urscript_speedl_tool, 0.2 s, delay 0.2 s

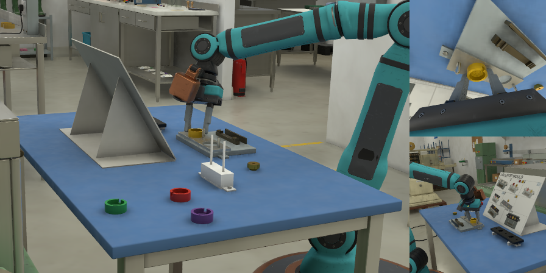R -10 435 1834, -12 93 -35, 95 0 -32, 42. Camera 476, 1 24 97, 100 -3 0

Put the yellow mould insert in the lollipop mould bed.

speedl(in_tool([0.000, 0.000, 0.000, 0.00, 0.00, 0.00]), a=5)
rq_move(180)
